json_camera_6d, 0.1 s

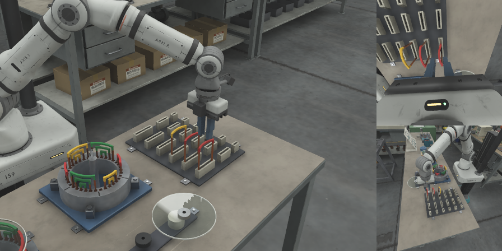R 50 21 1228, -3 84 54, 75 38 -55, 19. Camera 1675, 3 -84 -54
{"arm": {"position": [0.050, 0.021, 1.228], "rotation": [0.662, -0.384, 0.644, 0.749, 0.376, -0.546], "gripper": 0.019}}

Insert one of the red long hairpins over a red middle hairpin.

{"arm": {"position": [0.049, 0.036, 1.237], "rotation": [0.662, -0.384, 0.644, 0.749, 0.376, -0.546], "gripper": 0.019}}
